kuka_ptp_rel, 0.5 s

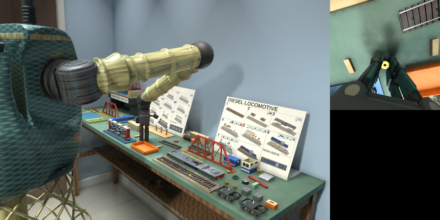R joints 103 24 54 106 94 57 -54, 674 -17 23, 0 0 -100, -75 -66 0, 18. Torso joints 672. Base. Camera -486 -907 529, 82 53 -22, 55 -84 3

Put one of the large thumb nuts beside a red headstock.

PTP_REL {A1 2.15, A2 0.73, A3 0.98, A4 1.11, A5 1.96, A6 1.48, A7 -0.58}
GRIP(11.0)
